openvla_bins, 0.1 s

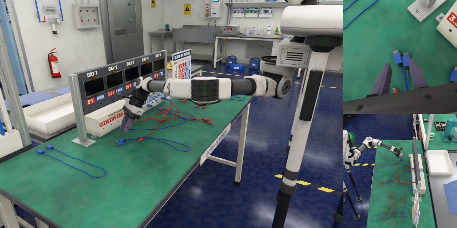R -219 67 1145, -43 89 12, -51 -35 78, 34. Base. Camera 587, -1 -92 -39

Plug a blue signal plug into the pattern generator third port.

125 134 128 128 123 125 78 128 128 128
